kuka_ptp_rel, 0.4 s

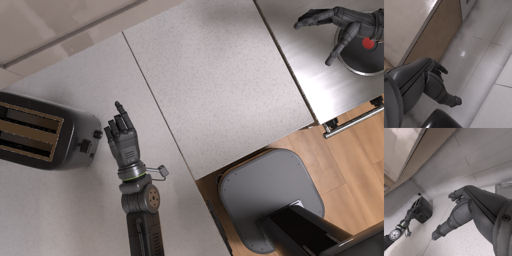R joints 25 43 -24 112 -86 45 -136, 498 -86 285, -19 95 -25, 98 18 -4, 81, tips 13 -10 103, 18 89 104, 3 90 105, -11 90 102, -24 88 86. L joints -8 54 -10 103 76 17 -46, 555 360 182, 89 7 -45, -44 37 -82, 45, tips 13 0 104, 13 -78 105, 5 -37 62, -8 -34 56, -18 -33 50. Torso joints 880. Camera 419 236 948, 5 -2 -100, -44 -90 0

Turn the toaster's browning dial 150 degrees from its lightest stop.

R: PTP_REL {A1 0.02, A2 0.06, A3 -0.02, A4 0.19, A5 -0.14, A6 -0.04, A7 0.23}
L: PTP_REL {A1 -0.66, A2 -11.90, A3 11.31, A4 1.56, A5 -30.29, A6 -34.34, A7 2.10}
L: GRIP(44.4)
